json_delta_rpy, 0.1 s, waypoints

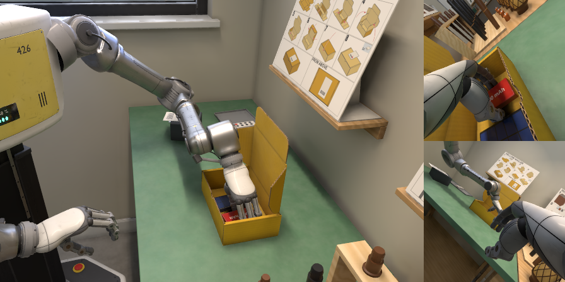R 384 -63 901, 25 47 -85, 39 75 53, 45, tips 14 20 134, 25 81 136, 6 81 135, -12 81 131. L 601 242 821, 11 6 -99, -76 64 -4, 58, tips 12 -12 134, 25 -86 135, 6 -86 136, -11 -87 131. Base. Camera 853 -452 1495, -38 77 -51, 89 46 3

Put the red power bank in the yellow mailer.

{"right": {"position": {"x": 0.4, "y": -0.4, "z": -0.1}, "rotation": {"roll": -0.7, "pitch": 0.2, "yaw": 0.4}, "thumb": {"thumb_x": -0.2, "thumb_y": -0.4, "thumb_z": 0.0}, "index": {"index_x": 0.3, "index_y": -0.5, "index_z": -0.1}, "middle": {"middle_x": 0.0, "middle_y": -0.5, "middle_z": -0.1}, "ring": {"ring_x": 0.0, "ring_y": -0.5, "ring_z": 0.0}}, "left": {"position": {"x": -0.2, "y": -0.7, "z": 22.5}, "thumb": {"thumb_x": 0.1, "thumb_y": -1.4, "thumb_z": 0.0}, "index": {"index_x": 0.0, "index_y": 0.4, "index_z": 0.0}, "middle": {"middle_x": 0.0, "middle_y": -1.8, "middle_z": 0.0}, "ring": {"ring_x": 0.0, "ring_y": -0.5, "ring_z": 0.0}}, "base": {"forward": 0.0, "left": 0.1, "turn_left": 0.0}}
